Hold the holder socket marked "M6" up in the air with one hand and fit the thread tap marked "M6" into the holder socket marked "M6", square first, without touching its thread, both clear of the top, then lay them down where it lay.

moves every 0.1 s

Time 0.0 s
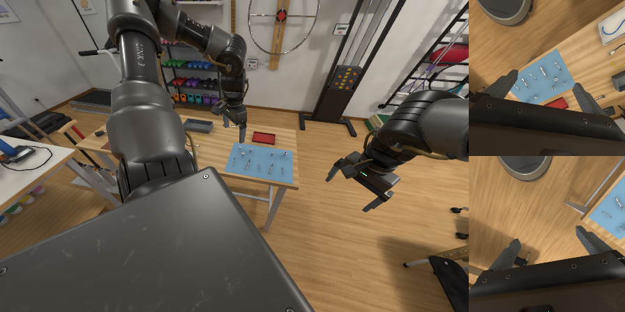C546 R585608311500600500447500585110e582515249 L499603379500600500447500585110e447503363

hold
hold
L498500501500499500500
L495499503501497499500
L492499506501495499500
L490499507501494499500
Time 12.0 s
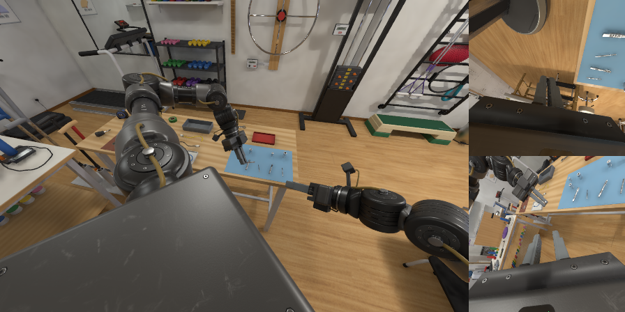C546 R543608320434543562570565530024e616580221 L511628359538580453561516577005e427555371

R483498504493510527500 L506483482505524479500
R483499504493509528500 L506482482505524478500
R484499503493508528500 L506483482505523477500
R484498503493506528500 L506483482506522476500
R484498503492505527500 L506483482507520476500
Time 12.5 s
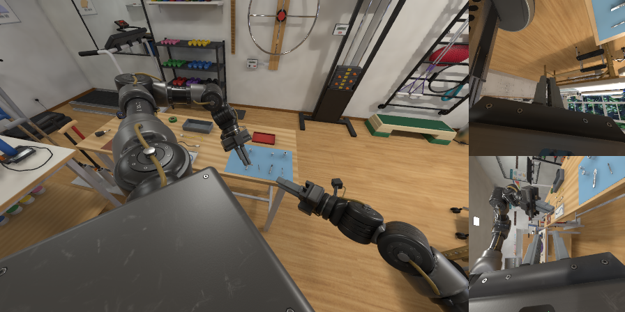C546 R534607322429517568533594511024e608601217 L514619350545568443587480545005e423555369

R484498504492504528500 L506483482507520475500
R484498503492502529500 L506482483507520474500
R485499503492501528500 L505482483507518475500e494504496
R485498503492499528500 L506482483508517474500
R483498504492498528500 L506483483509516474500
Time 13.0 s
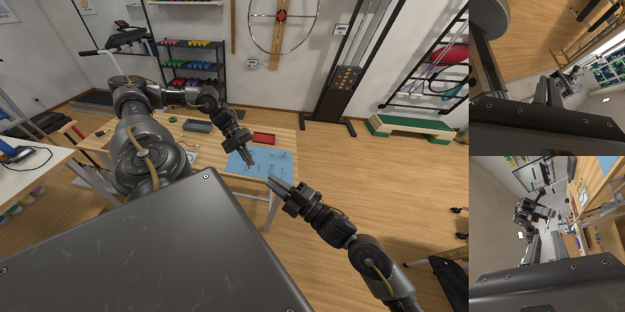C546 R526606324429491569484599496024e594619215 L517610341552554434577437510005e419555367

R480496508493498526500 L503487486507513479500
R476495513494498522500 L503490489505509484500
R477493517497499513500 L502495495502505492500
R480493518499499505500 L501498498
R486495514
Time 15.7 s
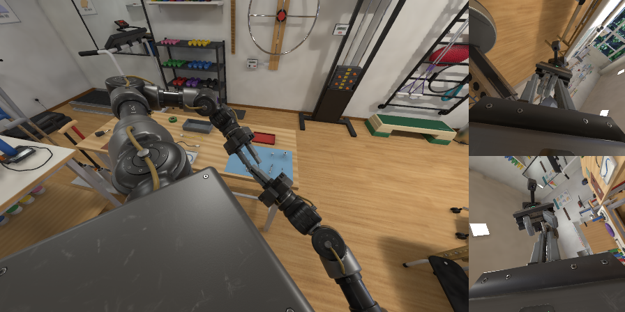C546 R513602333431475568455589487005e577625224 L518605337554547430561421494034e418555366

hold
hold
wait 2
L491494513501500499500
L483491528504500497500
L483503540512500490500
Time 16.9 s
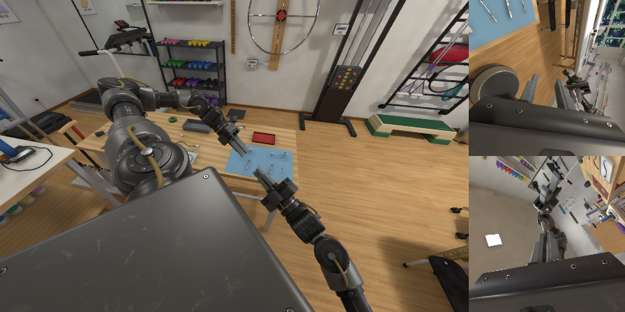C546 R519605331441476577442579480005e575629218 L511620367569556453532419451034e414555363

R525509491486509518500e490519472 L497534544530503486500
R525509491487509518500e487518473 L497535544531503488500
R525509491487510519500e484518473 L497536545532503490500
R526509491488511520500 L497535545532503491500
R526509490489510520500 L497534545532503493500
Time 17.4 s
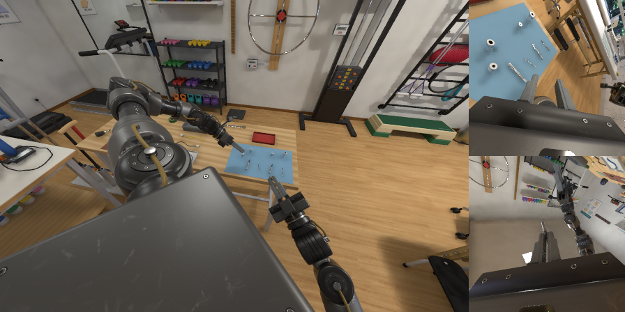C546 R532610327463479590417550477005e569638204 L510638390578559480514452413034e417557365

R526510490490510520500 L496534545533504494500
R524509491492510519500 L496535544533504496500
R522508491493510518500 L497535541530503498500
R517506493495508515500 L498532529522502499500
R513505495496505511500 L499528516513501499500
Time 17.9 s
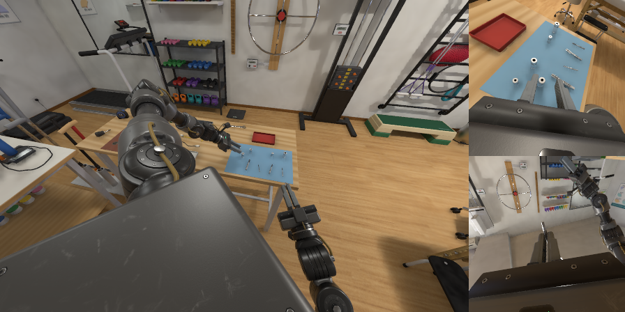C546 R543614322483483597403519487005e559644195 L508655409580559503506497400034e429562371

R507502497498503506500 L500518506
hold
hold
hold
R500500500
hold
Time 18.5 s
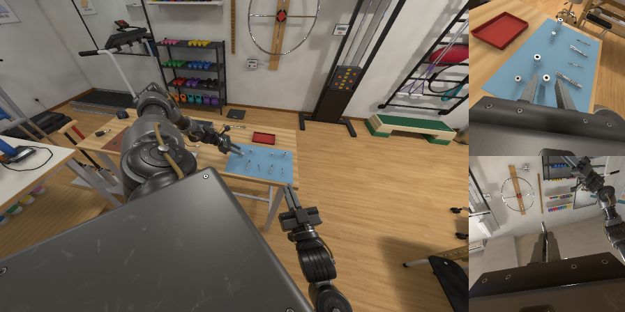C546 R544614322485484598402516488005e557645194 L509658410581559505506500400034e433565373

hold
hold
L507513500e509512502
L513525500e521522505
L515528500500500500500
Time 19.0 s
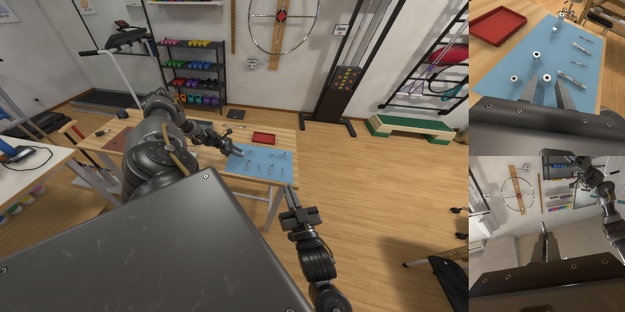C546 R544614322485484598402516488005e557645194 L512664410581559504506499400034e437569374

L511518501
L505509500
hold
hold
hold
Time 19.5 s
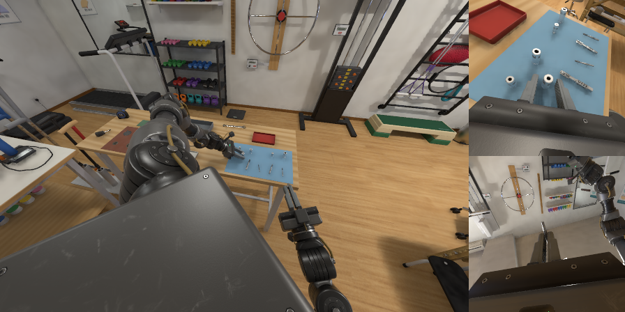C546 R544614322485484598402516488005e557645194 L514668410581559505506500400034e441573375

hold
L500500500500500500466
hold
L499500499
L500500499
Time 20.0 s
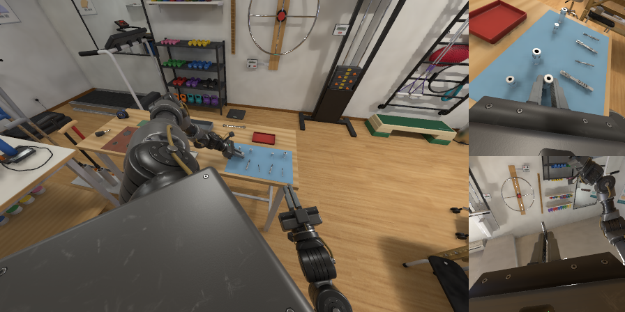C546 R544614322485484598402516488005e557645194 L514668410581559505506500400017e441573375

hold
hold
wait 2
L500483499
L502467496500501500500
L508460482502504500500
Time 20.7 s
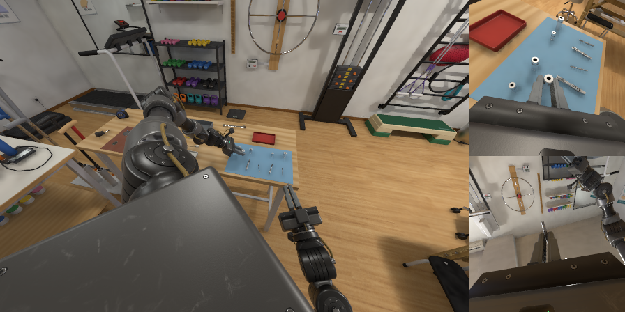C546 R544614322485484598402516488005e557644193 L514660409581559505506500400016e437568374

L515464464503508499500
L521471452504511499500
L523478448504512499500
L524482447504512498500
L523482446504512498500
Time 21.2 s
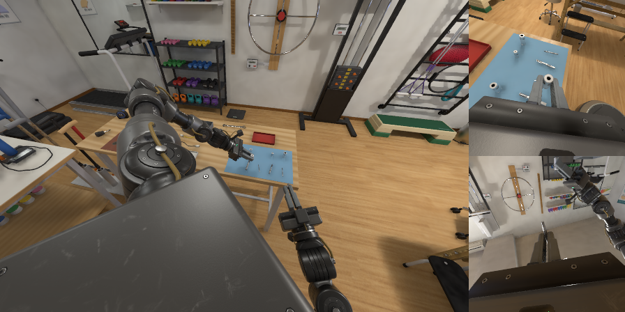C546 R544614322485484598402516488005e557644194 L525647384582557494487508401016e428561371

L524482446504512498500
L524482445504512498500
L524482446504512497500
L522483450504511497500
Re509498500 L514489467502507498500
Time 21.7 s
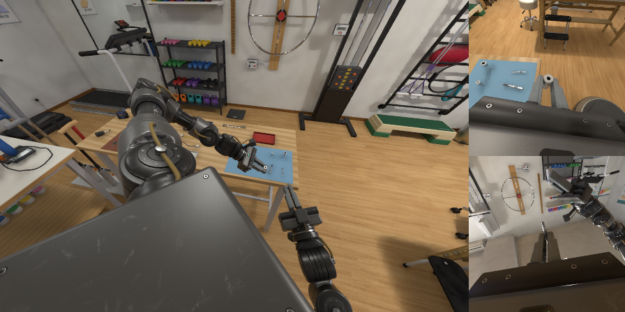C546 R544614322485484598402516488005e557645194 L537638358582555482469516406016e429561372

Re517496500 L505496487501503499500
R500500501e520495501 L501498496
R496499509500501500500e508496510 L508494482501504499500
R492499519499502499500 L516488464503508497500
R490500528 L518486459503509497500
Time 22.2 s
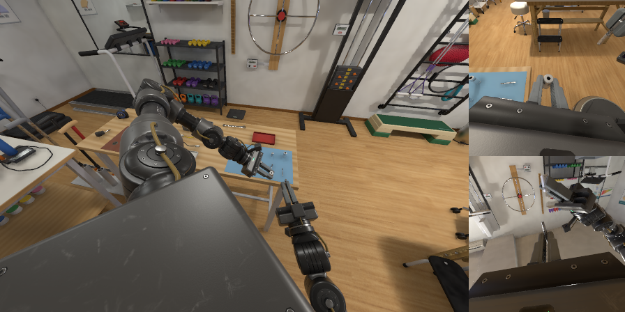C546 R542614327487484598402517489005e562642198 L541635347582553477462520410016e433562373

R492505531499502500500 L514489468502507498500
R495508528 L507494482
R497509521e498494518 L503497493
R499508514e504494512
R500505509
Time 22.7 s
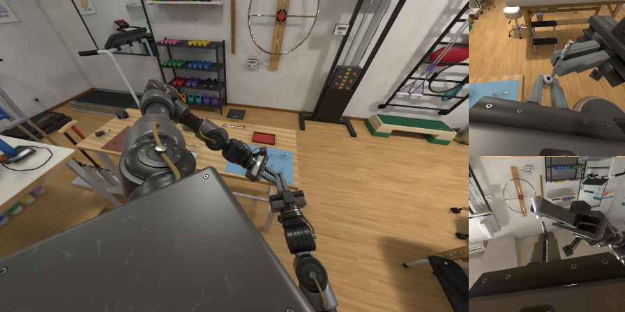C546 R540618339488485598402516491005e559640208 L544633340581552474458521412016e436563374

R501503505 L500500500
hold
hold
hold
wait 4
R500501500
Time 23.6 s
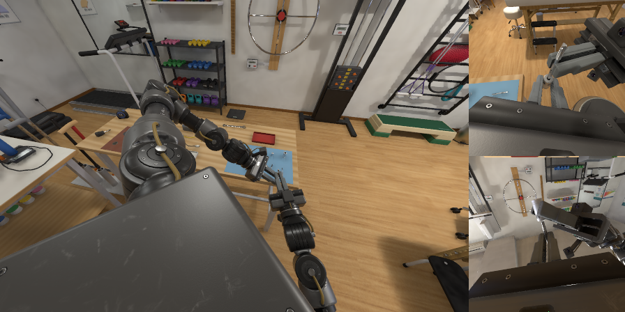C546 R541618340488485598402516491005e559639210 L544633340581552474458521412016e436563375

R500502500
R500502499
R501502499
R501502499
R501503500
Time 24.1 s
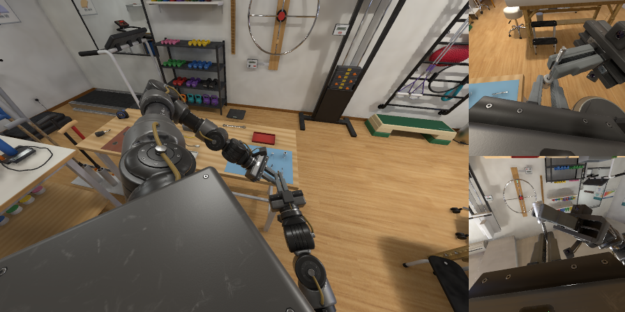C546 R541619340488485598402516491005e559639209 L544633340581552474458521412016e436563375

R501504500
R501505501
R501505501
R501505501
R501505500
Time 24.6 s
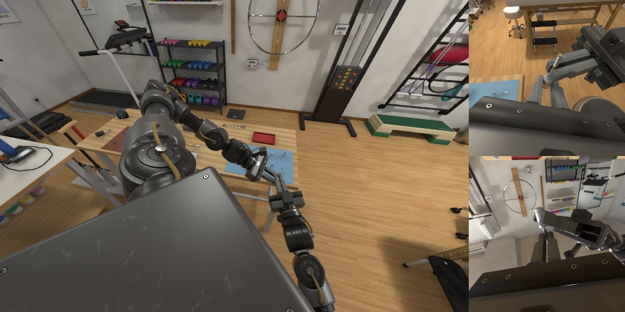C546 R541622340488485598402516491005e559639210 L544633340581552474458521412016e436563375

R501506500
R501506500
R501507501
R500500500500500500500 L500499500500500500500
R500499499 L500499499
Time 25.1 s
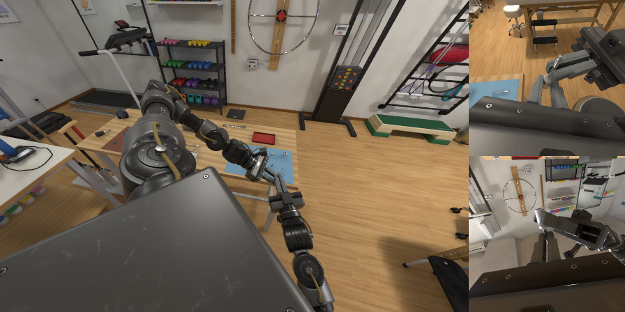C546 R541622340488484598402516491005e559639210 L544633340581553474458521412016e437563375

R500499499499500500500
hold
hold
hold
R501501500
R501502500500500499500
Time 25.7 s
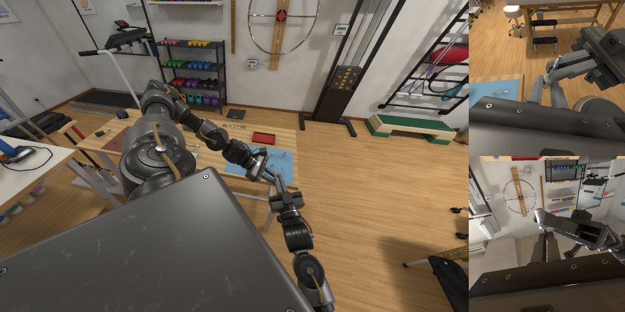C546 R541622340488484598402516490005e559639210 L544633340581553474458521412016e437563375

R501502500499498499500 L500499500500503500500
R500502500498495499500 L500499499501507501500
R501502500498493499500 L500499499501508501500
R501502499499493498500 L500499499501508501500
R500502499499493498500 L500498499501508501500
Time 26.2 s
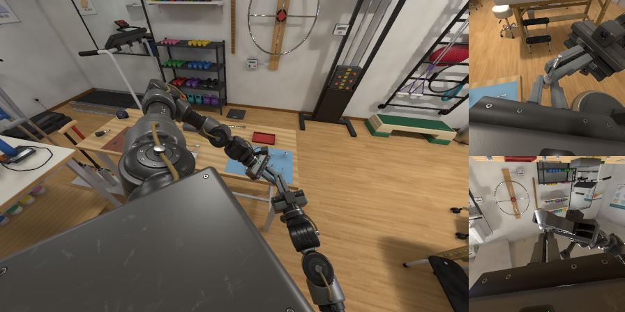C546 R541623340478486597404518481005e564638210 L544634340576555466448522417016e438562375

R500502500498493499500 L499498499501509502500
R500502500498493499500 L499498500501509501500
R500502500498493498500 L499498500501508501500
R500502499498493498500 L499499500502508501500
R500502499498493499500 L499499499501508501500
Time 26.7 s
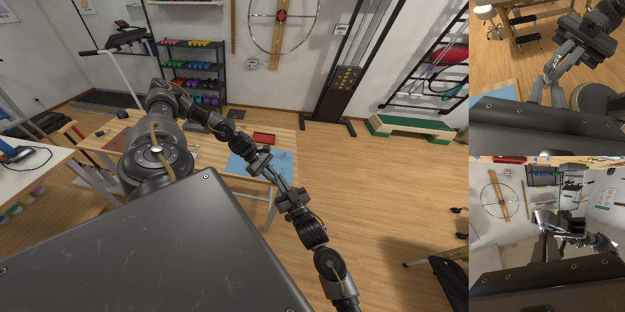C546 R541623340466488593407520469005e571634212 L544634340569558457436522427016e440562376

R501502499498495499500 L499499499501505501500
hold
hold
hold
R500500500500501500500
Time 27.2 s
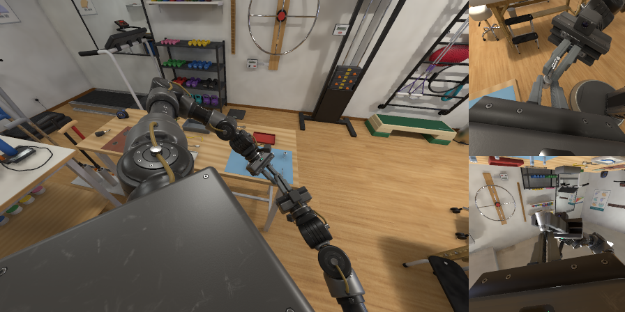C546 R541623340463490592408520465005e574633213 L544633340568558455433522429016e441561376

R500501500501502500500 L500500500499498500500
R501502500501502500500
R501504500
R501504500
R501505500
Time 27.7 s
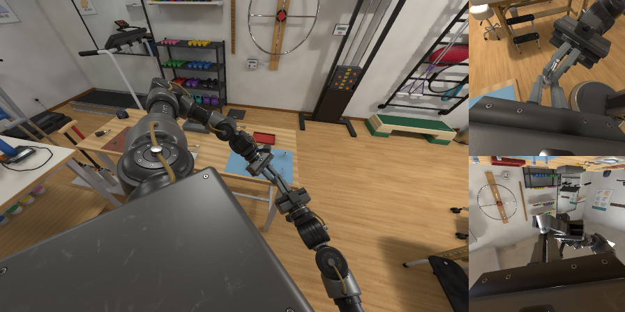C546 R541624340465489593408520467005e573633213 L544633340569558456435522427016e441562376

R501505501
R500500500500500500500 L500500500500500500500
hold
hold
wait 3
R500500499500500500525
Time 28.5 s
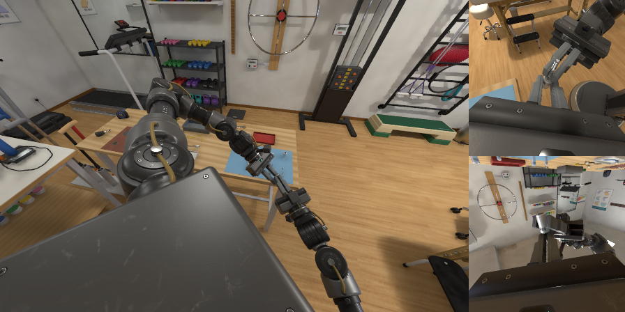C546 R541625340465489593408520467005e572633213 L544634340568558456435522427016e441562376

R500500499499501500500
hold
R500499500500500500500
hold
hold
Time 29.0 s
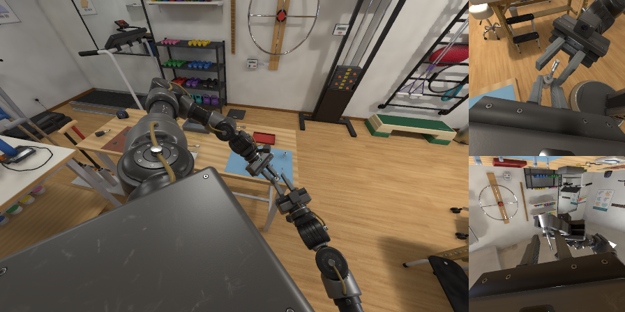C546 R542625340466489593407520468029e573634212 L543634340568558456435521427016e441562376

R499500498
R502500488
R506501478
R512498469
R513494466 L499500502500499500500
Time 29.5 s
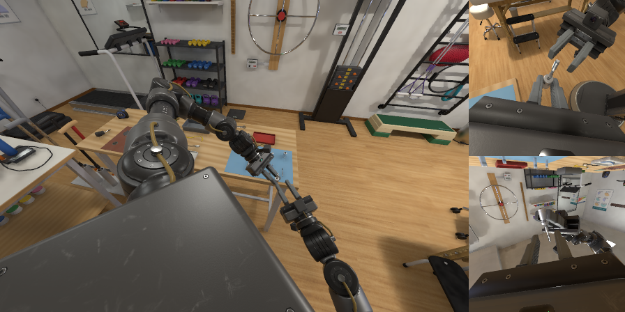C546 R545624331465489593407520468030e575635205 L544634340568558456435522427016e441562376

R510491472 L493505516499495501500
R507491481 L485510533498489503500
R503494491 L479515547497484503500
L476518554496482503500
L475519558496481503500
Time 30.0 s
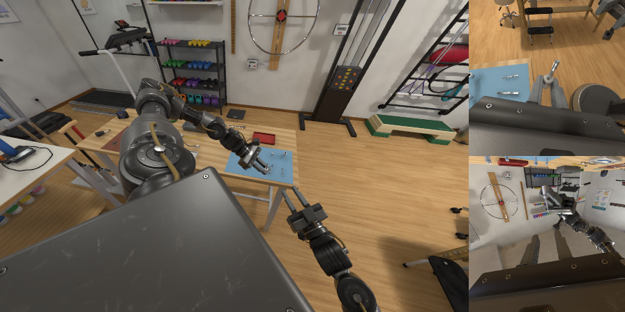C546 R547621324465489593407520468030e579636197 L535640360574559469452515413016e434561374

L475518558496481503500
L475518557496481502500
L475518557495481501500
L475518558495480501500
L475519558495480500500
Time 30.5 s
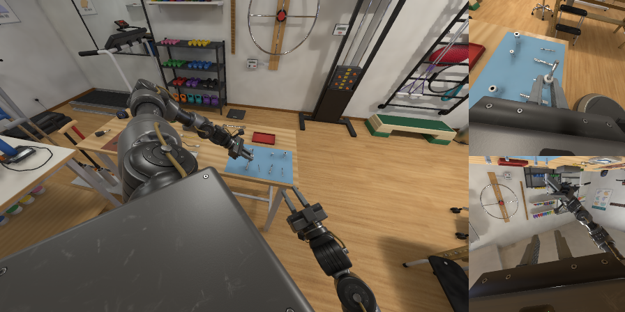C546 R547622324465489593407520468030e579636197 L522649390580560491484506401016e429561372

L475520556496481499500
L477522552496482499500
L483528537497487499500e519516506
L492532519498493500500e522522506
L499528507500497500500e519520504
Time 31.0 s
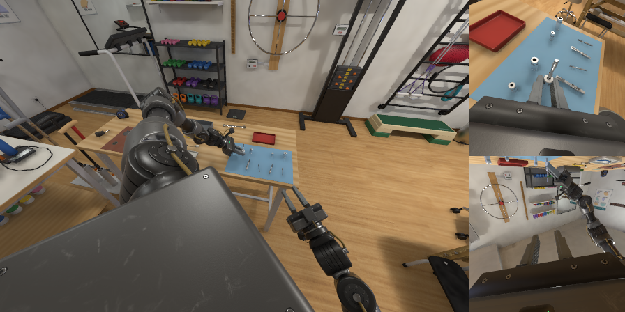C546 R547622324465489593407520468030e579636197 L514663410581559504506499400016e436569373

L500520501
L500509499
hold
L500500499
hold
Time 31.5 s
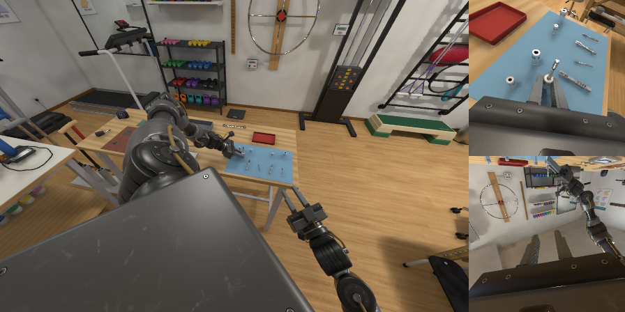C546 R547621324465489593407520468030e579636197 L514667410581559506507500400016e439573374

hold
L500501500
L500503499
L500505499
L500505500
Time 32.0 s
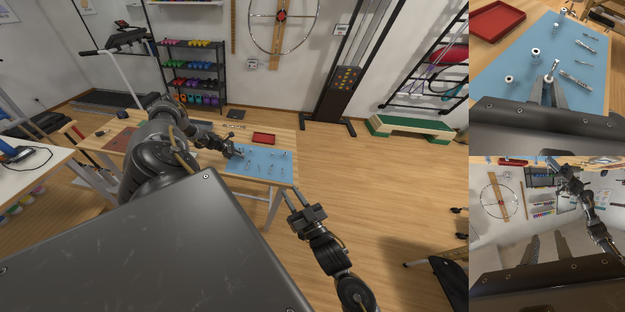C546 R547621324465489593407520468030e579636197 L514668410581558505507500400016e440573374

L500500500
hold
hold
hold
hold
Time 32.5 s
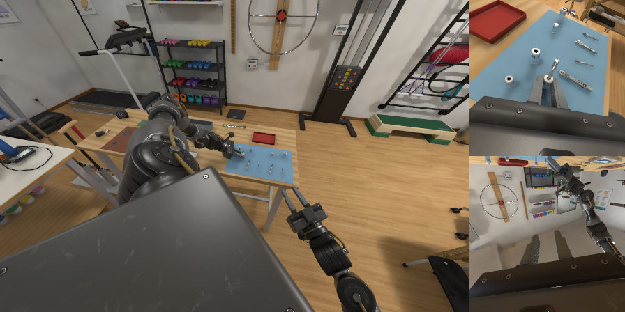C546 R547621324465489593407520468030e579636197 L514668410581559505507500400016e439573374

hold
L500500500500500500518
hold
hold
hold
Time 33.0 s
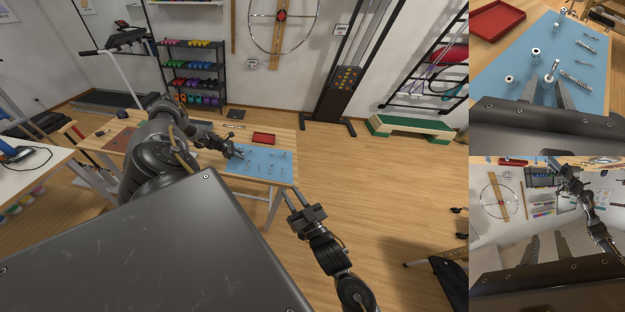C546 R547621324465489593407520468030e579636197 L514668410581559505507500400034e439573374

hold
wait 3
L493487499
L486474499
L477465499
L474464497
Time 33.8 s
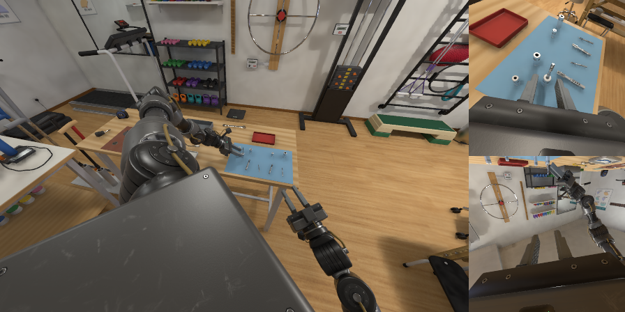C546 R547622324465489593407520468030e579636197 L509659409581559506507500400034e432566372

L476470498
L483478499
L491489499
L497496500
hold
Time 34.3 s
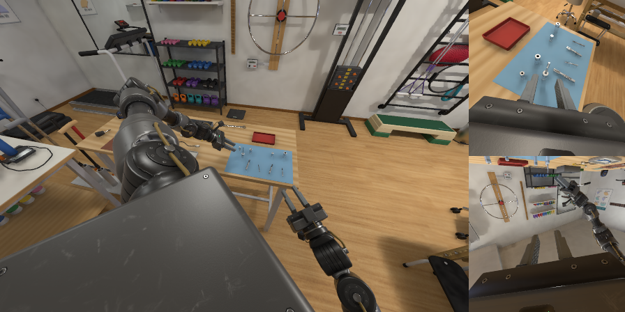C546 R547621324465489593407520468030e579636197 L501650409581559505507500400034e422559368

hold
hold
hold
hold
hold
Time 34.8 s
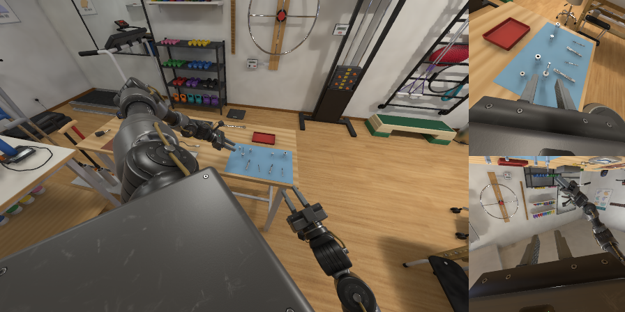C546 R547621324465489593407520468030e579636197 L501650409581559505507500400034e422559368

hold
hold
hold
hold
hold
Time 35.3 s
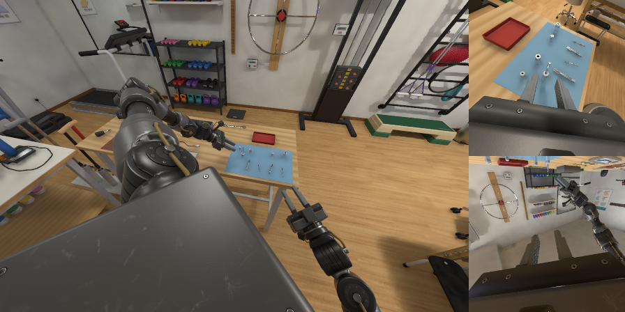C546 R547621324465489593407520468030e579636197 L501650409581559505507500400034e422559368

done
